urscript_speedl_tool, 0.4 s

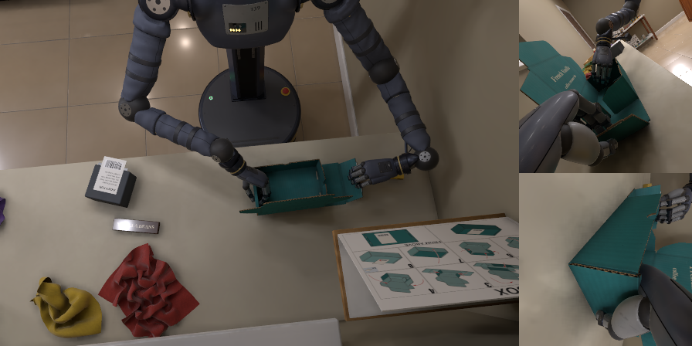R -10 1255 229, 0 71 -70, 99 11 11, 5, tips 14 39 123, 20 59 125, 4 59 125, -13 58 121, -27 58 109. L 318 1229 304, -43 90 -8, 89 44 15, 9, tips 15 -35 125, 21 -59 126, 4 -61 125, -12 -59 122, -27 -60 109. Base. Camera 1279, 0 97 24, 100 0 0

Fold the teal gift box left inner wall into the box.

speedl(in_tool([0.000, 0.000, 0.000, 0.00, 0.00, 0.00]), a=5) # right
rq_move(255) # right
set_thumb([0.000, 0.000, 0.000]) # right
set_index([0.000, 0.000, 0.000]) # right
set_middle([0.000, 0.000, 0.000]) # right
set_ring([0.000, 0.000, 0.000]) # right
set_little([0.000, 0.000, 0.000]) # right
speedl(in_tool([0.002, -0.065, -0.031, -0.46, 0.00, 0.00]), a=5) # left
rq_move(255) # left
set_thumb([0.000, -0.014, 0.000]) # left
set_index([0.000, 0.014, 0.000]) # left
set_middle([0.000, 0.016, 0.000]) # left
set_ring([0.000, 0.015, 0.000]) # left
set_little([-0.001, 0.012, 0.000]) # left
set_base([0.000, 0.000, 0.000])
